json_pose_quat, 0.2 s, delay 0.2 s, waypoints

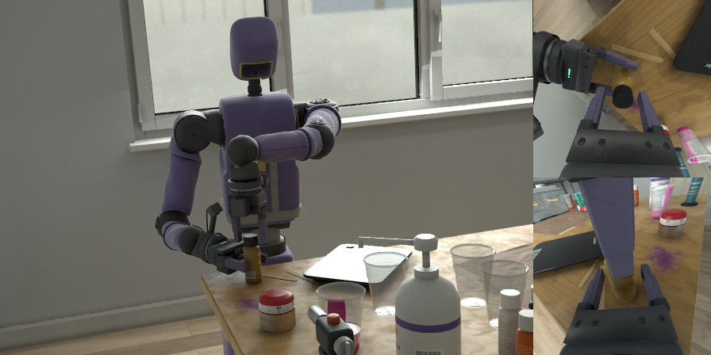R 429 -81 44, 76 64 -12, 65 -76 0, 53. L 426 -80 97, 0 1 -100, 57 82 1, 47. Camera 1781 -226 504, -97 13 -20, 15 99 -7
{"right": {"position": [0.429, -0.081, 0.044], "rotation": [0.230, -0.703, -0.256, -0.622], "gripper": 0.053}, "left": {"position": [0.426, -0.080, 0.097], "rotation": [0.002, -0.301, -0.954, -0.003], "gripper": 0.047}}

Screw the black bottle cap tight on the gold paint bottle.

{"right": {"position": [0.399, -0.105, 0.059], "rotation": [0.232, -0.702, -0.260, -0.621], "gripper": 0.068}, "left": {"position": [0.419, -0.077, 0.144], "rotation": [-0.067, -0.274, -0.959, 0.026], "gripper": 0.068}}
